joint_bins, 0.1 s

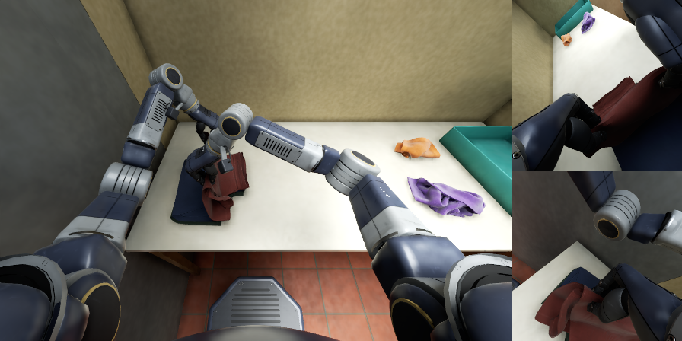R joints 1 72 -68 79 82 -73 -24, 417 156 171, 0 0 -100, -8 100 0, 4, tips 15 30 125, 21 49 125, 3 50 127, -13 49 122, -28 49 109. L joints 19 70 -35 50 63 -103 -67, 601 171 172, -1 16 -99, -8 98 16, 3, tips 17 -31 124, 21 -49 125, 3 -49 126, -13 -48 122, -28 -49 109. Torso joints 565. Base. Head 0 52. Camera 110 1 619, 62 0 -79, 0 -100 0

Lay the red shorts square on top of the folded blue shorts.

126 128 127 127 126 129 128 0 128 128 128 128 128 128 128 128 128 128 128 128 128 128 128 129 127 128 128 128 128 127 1 128 128 128 128 128 128 128 128 128 128 128 128 128 128 128 128 128 128 128 128 128
